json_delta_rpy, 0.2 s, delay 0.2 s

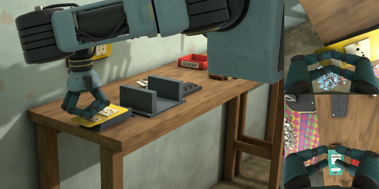R 393 -432 144, 0 0 -100, 100 0 0, 14, tips 19 -15 109, 19 15 109, -19 15 109, -19 -15 110. L 450 154 26, -11 -1 -99, -40 -92 5, 0, tips 19 5 109, 19 -7 108, -19 -5 108, -19 5 108. Base. Camera -313 898 434, 59 -75 -31, -79 -62 0

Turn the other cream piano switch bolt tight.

{"right": {"position": {"x": 0.0, "y": -0.4, "z": -0.2}}}
